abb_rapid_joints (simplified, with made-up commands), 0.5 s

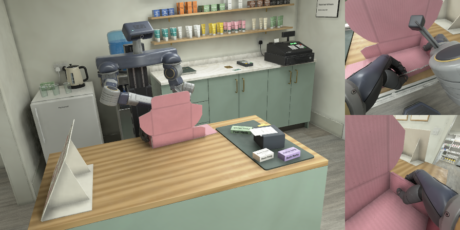R joints 2 86 -114 96 42 -115 170, 494 -69 891, 56 -6 -83, 36 -88 31, 0, tips 24 45 120, 21 64 124, 4 57 123, -12 59 122, -28 61 109. L joints 49 12 -45 129 38 -97 29, 383 98 912, -10 -58 -81, -99 4 9, 0, tips 20 -41 122, 23 -53 124, 5 -54 124, -12 -55 121, -26 -53 109. Torso joints 527. Base. Camera 1887 -314 1555, -90 25 -35, 29 95 -8
T_ROB_R: MoveAbsJ [1.7,85.9,-113.6,96.0,42.4,-114.5,169.6], v10, fine, tool0;
T_ROB_R: g_MoveTo 0.4;
T_ROB_R: Set_thumb [23.8,44.9,119.6];
T_ROB_R: Set_index [20.7,63.8,124.5];
T_ROB_R: Set_middle [3.7,56.8,123.3];
T_ROB_R: Set_ring [-12.4,58.9,121.7];
T_ROB_R: Set_little [-28.4,61.0,109.1];
T_ROB_L: MoveAbsJ [48.6,11.8,-45.4,128.6,38.4,-97.2,29.0], v10, fine, tool0;
T_ROB_L: g_MoveTo 0.0;
T_ROB_L: Set_thumb [19.6,-40.9,121.8];
T_ROB_L: Set_index [23.4,-53.0,124.2];
T_ROB_L: Set_middle [4.7,-54.5,123.7];
T_ROB_L: Set_ring [-12.4,-54.9,121.0];
T_ROB_L: Set_little [-26.3,-53.2,109.2];
Set_torso [527.2];
Set_base [0.0,0.0,0.0];

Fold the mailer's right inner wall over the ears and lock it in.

T_ROB_R: MoveAbsJ [1.7,84.6,-115.4,94.8,40.8,-113.3,171.2], v20, fine, tool0;
T_ROB_R: g_MoveTo 6.2;
T_ROB_R: Set_thumb [23.7,42.4,119.5];
T_ROB_R: Set_index [20.7,67.3,124.9];
T_ROB_R: Set_middle [3.7,60.9,123.5];
T_ROB_R: Set_ring [-12.4,63.0,121.7];
T_ROB_R: Set_little [-28.0,64.9,109.1];
T_ROB_L: MoveAbsJ [48.7,11.7,-45.4,128.3,37.9,-97.8,29.1], v10, fine, tool0;
T_ROB_L: Set_thumb [20.1,-72.0,104.0];
T_ROB_L: Set_index [19.3,-35.4,115.5];
T_ROB_L: Set_middle [4.9,-46.5,120.0];
T_ROB_L: Set_ring [-12.0,-51.2,119.6];
T_ROB_L: Set_little [-26.7,-52.4,109.0];
Set_torso [525.7];
Set_base [0.1,0.0,0.0];
